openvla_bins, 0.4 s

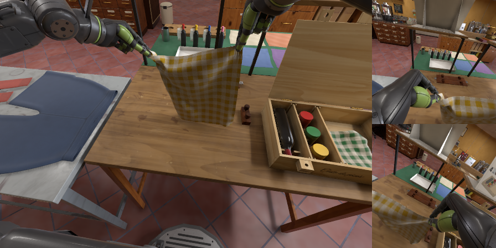R 137 -205 416, -15 54 83, 17 -81 56, 0, tips 14 40 125, 16 52 126, 6 45 63, -10 43 56, -22 41 51. L -117 -217 482, 69 36 62, 17 75 -63, 0, tips 13 -40 125, 17 -51 126, 6 -45 63, -10 -43 56, -22 -42 51. Base. Head 8 50. Camera 534, 0 -64 -77

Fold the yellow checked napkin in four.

121 118 117 129 143 115 0 128 128 128 128 128 128 128 128 128 128 128 128 128 128 128 132 139 138 131 149 120 0 128 128 128 128 128 128 128 128 128 128 128 128 128 128 128 128 128 128 128 128
